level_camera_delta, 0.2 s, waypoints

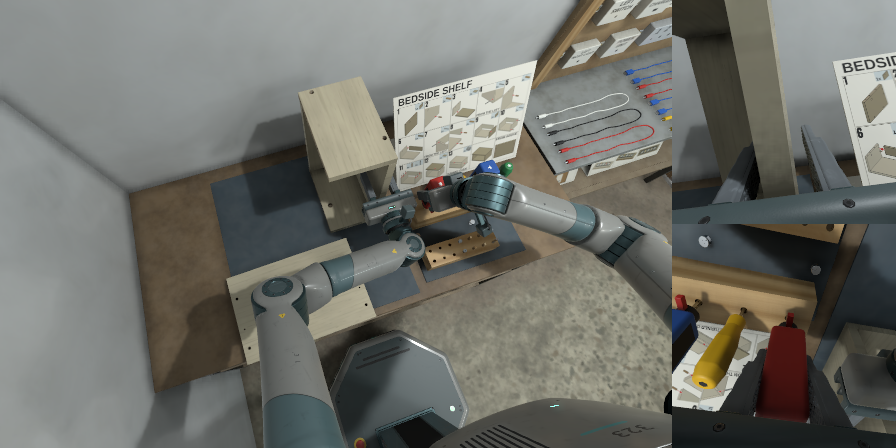R 253 802 388, -15 88 45, -94 1 -33, 42. L 92 780 467, -31 0 95, 95 0 31, 45. Base. Camera 1810, 0 94 35, 100 0 0

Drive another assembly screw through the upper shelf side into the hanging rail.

R500499500499500501490 L500500500500500500466 B500500500
